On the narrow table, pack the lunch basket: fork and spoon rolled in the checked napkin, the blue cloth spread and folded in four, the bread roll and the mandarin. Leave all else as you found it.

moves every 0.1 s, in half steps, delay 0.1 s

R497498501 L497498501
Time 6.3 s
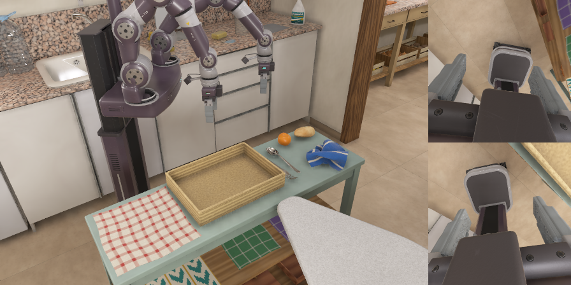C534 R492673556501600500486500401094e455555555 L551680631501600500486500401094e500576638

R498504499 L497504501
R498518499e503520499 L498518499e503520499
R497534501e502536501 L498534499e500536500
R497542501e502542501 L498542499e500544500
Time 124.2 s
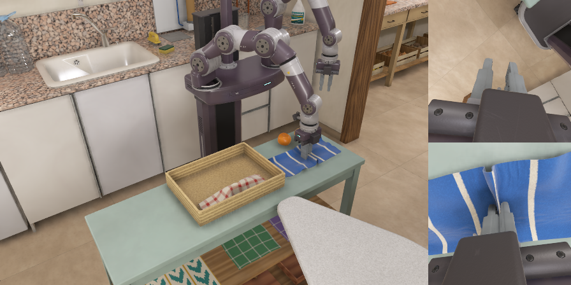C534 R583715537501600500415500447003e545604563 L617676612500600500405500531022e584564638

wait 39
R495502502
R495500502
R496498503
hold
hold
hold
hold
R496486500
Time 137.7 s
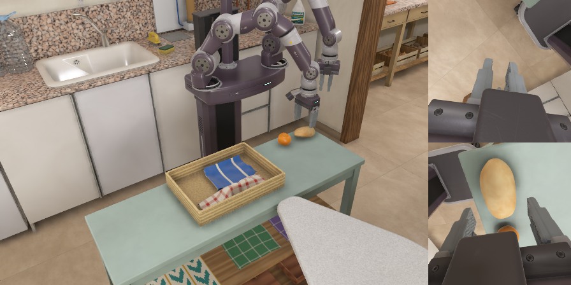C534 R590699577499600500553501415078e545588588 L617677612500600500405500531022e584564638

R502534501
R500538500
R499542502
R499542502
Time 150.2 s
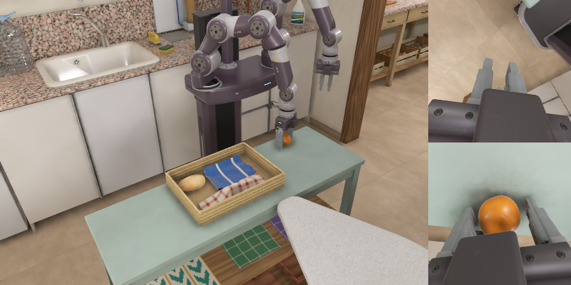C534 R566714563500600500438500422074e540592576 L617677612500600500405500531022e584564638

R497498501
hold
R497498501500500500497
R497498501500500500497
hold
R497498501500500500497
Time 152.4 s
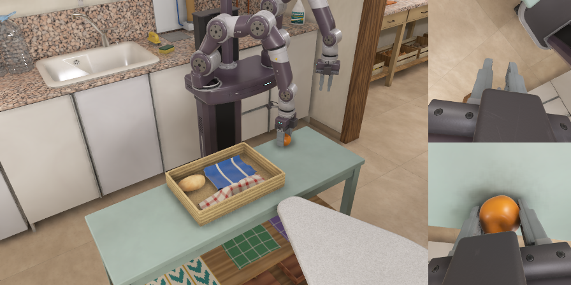C534 R566713563500600500438500422052e540592576 L617677612500600500405500531022e584564638

R497498501500500500497
R497498501500500500497
R497498501500500500497
R497498501500500500497
R498498499500500500497
R498498499500500500497
R499494502500500500497
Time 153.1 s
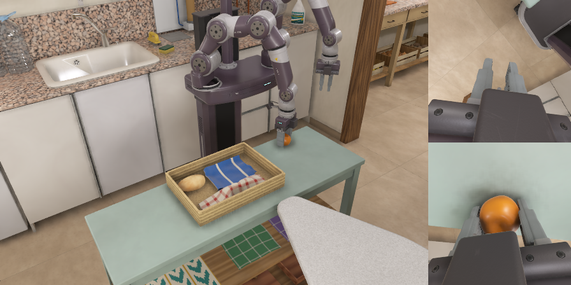C534 R566713563499600500438500422051e540592576 L617677612500600500405500531022e584564638

R499488502501500498497
R496474498499500497497
R494460495498500499497
R484446487500502500497
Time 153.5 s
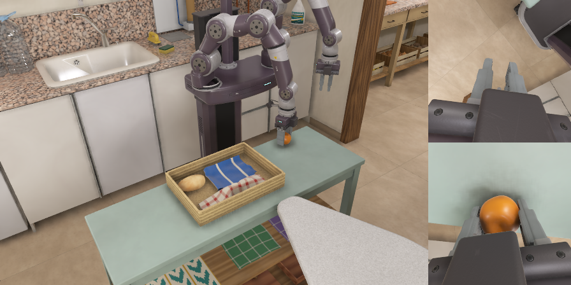C534 R566711563500600500438500422051e538590577 L617677612500600500405500531022e584564638

R472436476500504500497
R452436462500506500497
R435442446500508500497
R422452433500510500497
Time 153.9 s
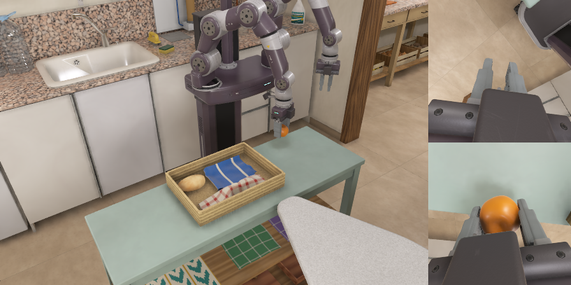C534 R558696556501600500435501424051e526577575 L617677612500600500405500531022e584564638

R415462425499512502497
R409474419501512503497
R406484416501512503497
R405492415499514502497
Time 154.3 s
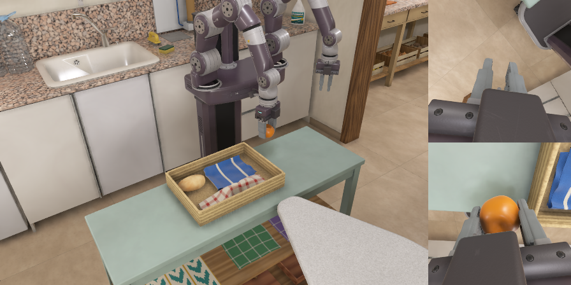C534 R539689539501600501429501430051e512573567 L617677612500600500405500531022e584564638

R403496414497514501497
R403496414499514502497
R401498413498514504497
R401498413498512504497
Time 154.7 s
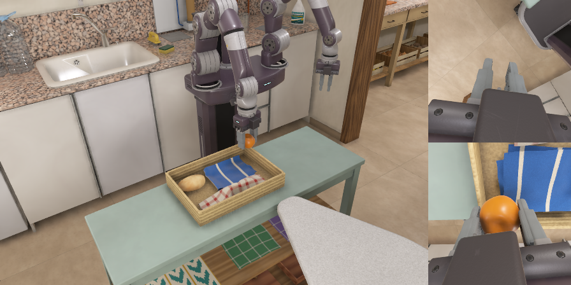C534 R518688520501600501422502438051e501575557 L617676612500600500405500531022e584564638

R403498414499512502500
R406500416497512501497
R410506417497510501497
R414512422499506502497
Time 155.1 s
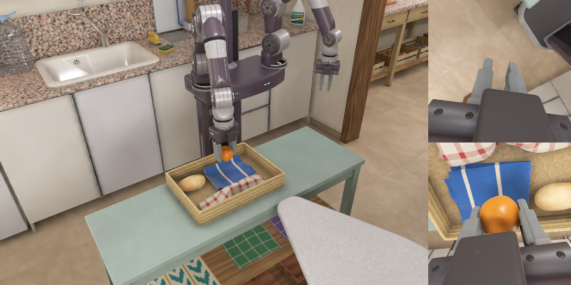C534 R498688500501600501417501445051e491581547 L617676612500600500405500531022e584564638

R420520429499504502497
R435534444496502503497
R451548456496502503497
R471558474497500501497
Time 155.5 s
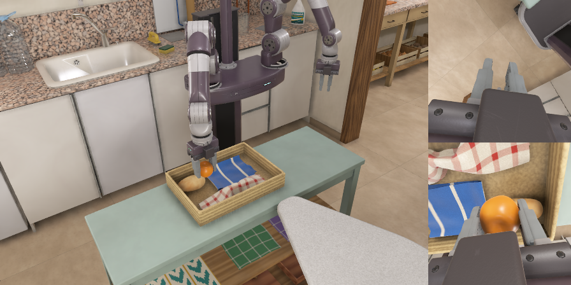C534 R482695486501600501415501447051e483592537 L617676612500600500405500531022e584564638

R486562488499500502497
R493556496499500502497
R497546501
R501532503498500499497
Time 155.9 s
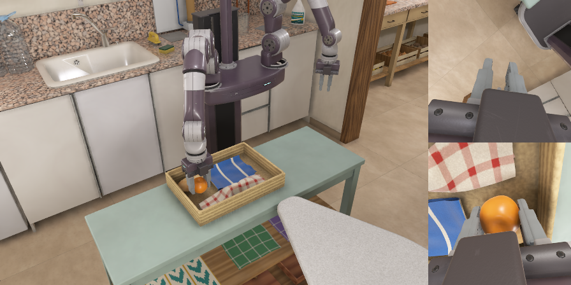C534 R479708483500600501415501447051e482602533 L617676612500600500405500531022e584564638

R501518503498500499497
R501508503500500500497
R501500503500500500497
R499498502499500502497
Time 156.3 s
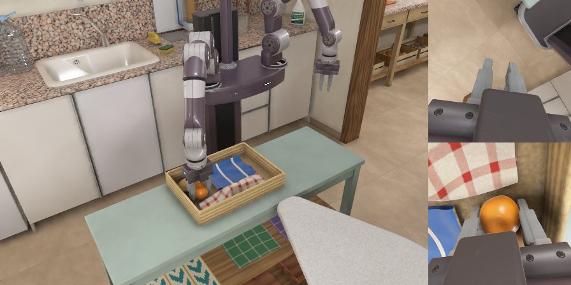C534 R479712483501600501415501447051e482604532 L617676612500600500405500531022e584564638

R499498502497500501497
hold
hold
R501496503500500500497
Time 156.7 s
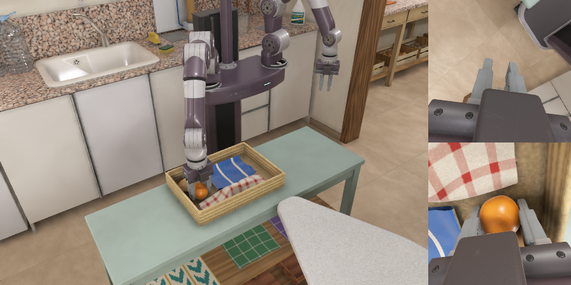C534 R479712483500600499415500447051e482604532 L617676612500600501405500531022e584564638

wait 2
R503496504500500500497
R503496504500500500497
R501496503500500500497
R499498502500500500497
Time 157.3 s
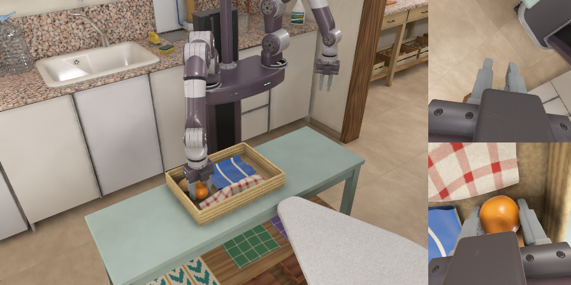C534 R479711483500600500415500447051e482603532 L617676612500600501405500531022e584564638

R499498502500500500497
R501498503500500500515
hold
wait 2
R499488502
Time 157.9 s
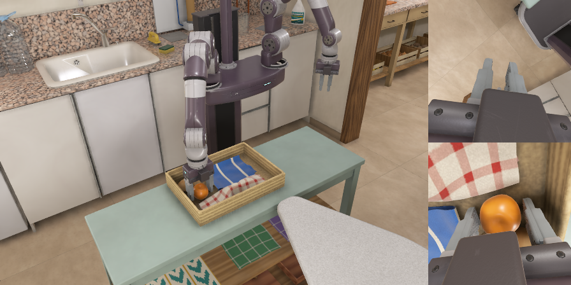C534 R479712484500600500415500447066e482603532 L617676612500600500405500531022e584564638

R499472502
R498450508
R496424516
R492410532503500499500
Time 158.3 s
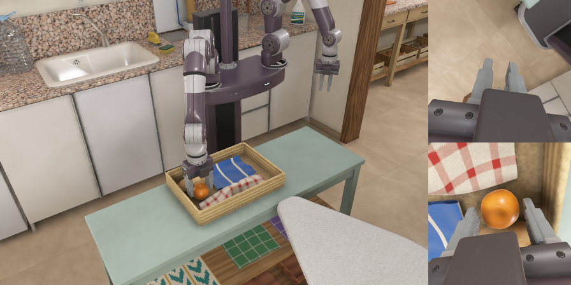C534 R479706484500600499415500447066e482599534 L617676612500600501405500531022e584564638

R487408547
R482414561
R478422572502504501500
R475432584502506501500
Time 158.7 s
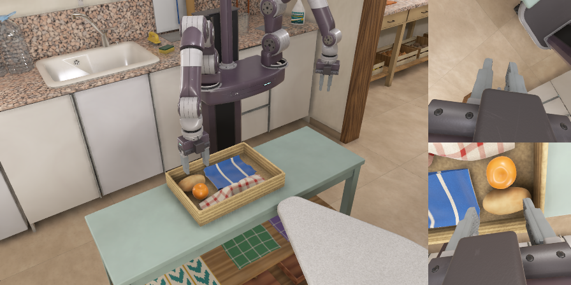C534 R476686493500600500415500447066e481582545 L617676612500600501405500531022e584564638

R473444592502508501500
R473456596503508499500
R474462594503508499500
R477468580502508501500
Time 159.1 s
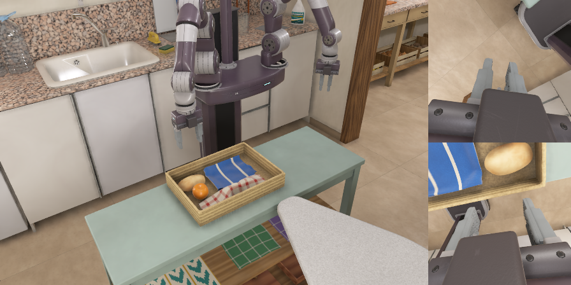C534 R470674512500600500412500452066e479569563 L617676612500600501405500531022e584564638

R484476557502506501500
R490486533
R495496513
hold
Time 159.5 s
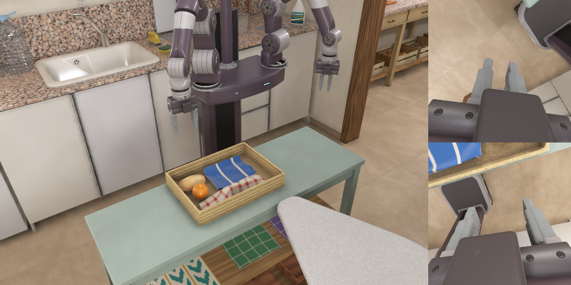C534 R466669525500600500410500456066e479563574 L617676612500600500405500531022e584564638

hold
R499498502500502500500
hold
hold
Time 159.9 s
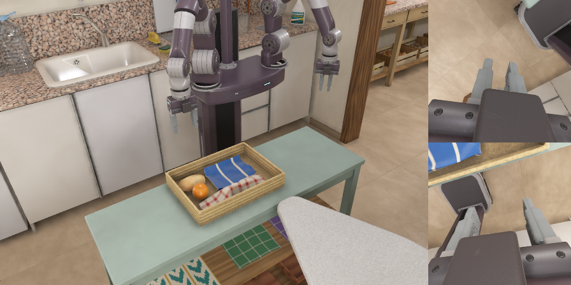C534 R466669525500600500410500456066e479563574 L617676612500600500405500531022e584564638

hold
hold
R500500500
hold
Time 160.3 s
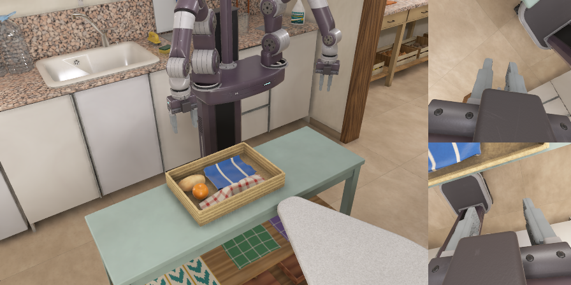C534 R466669525500600500410500456066e479563574 L617676612500600500405500531022e584564638

hold
hold
hold
hold
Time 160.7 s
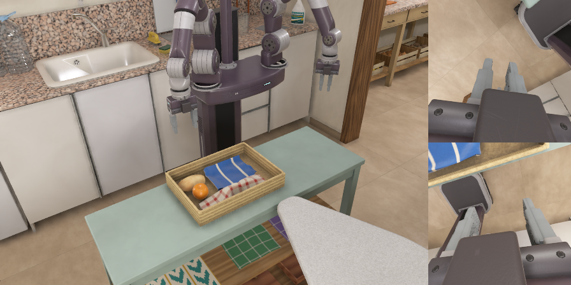C534 R466669525500600500410500456066e479563574 L617676612500600500405500531022e584564638

done
